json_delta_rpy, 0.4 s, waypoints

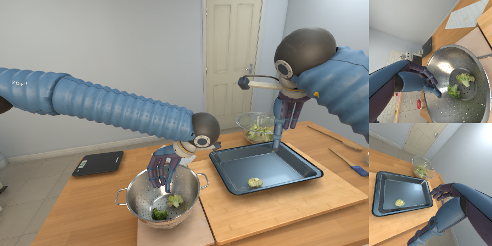R 806 -59 312, 0 0 -100, 100 0 0, 116, tips 15 -27 139, 23 111 142, 6 111 142, -11 112 137. L 612 210 161, -35 8 -93, -18 -98 -2, 16, tips 15 -27 144, 23 -58 142, 6 -58 142, -10 -58 138. Camera 335 -81 559, 73 52 -43, 55 -83 -7

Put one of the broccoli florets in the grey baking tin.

{"left": {"position": {"x": 9.0, "y": 0.6, "z": -16.8}, "rotation": {"roll": -0.9, "pitch": -5.5, "yaw": 4.2}, "grip": 0.39, "thumb": {"thumb_x": 0.0, "thumb_y": 17.3, "thumb_z": -1.0}, "index": {"index_x": 0.0, "index_y": -15.1, "index_z": 0.5}, "middle": {"middle_x": 0.0, "middle_y": -15.0, "middle_z": 0.5}, "ring": {"ring_x": 0.0, "ring_y": -16.6, "ring_z": 0.0}}}
